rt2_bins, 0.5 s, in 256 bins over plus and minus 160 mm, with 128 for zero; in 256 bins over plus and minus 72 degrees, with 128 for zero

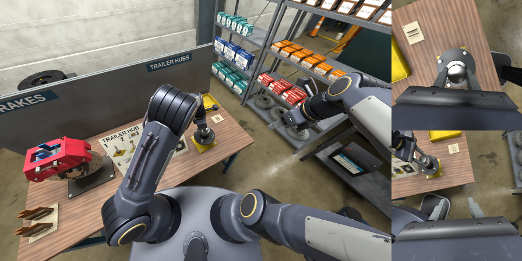R 348 -317 384, 33 14 -93, 38 -93 0, 54. L 499 -56 153, 2 -27 -96, -100 -6 0, 43. Base. Head 0 55. Camera 42 -1 779, 58 0 -82, 0 -100 0

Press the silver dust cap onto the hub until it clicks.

0 127 128 128 128 128 128 130 128 128 126 128 128 128 179 128 128 128 128 128
